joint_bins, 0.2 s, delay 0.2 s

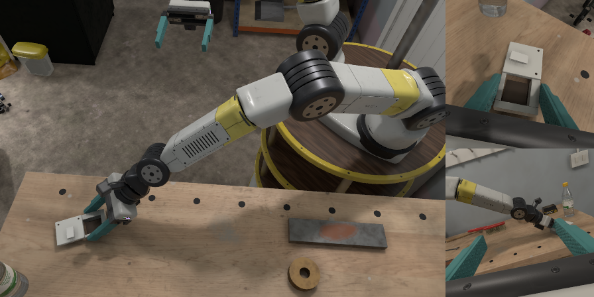R joints 71 16 5 127 70 91 31, 433 -353 247, 75 66 -7, 66 -75 -5, 110. L joints -25 63 -2 68 138 -10 38, 856 -189 23, 66 -27 -70, -38 -93 0, 61. Camera 845 249 846, -39 -40 -83, -75 66 3

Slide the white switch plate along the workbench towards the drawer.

128 128 128 128 128 128 128 255 129 128 129 127 128 127 127 255
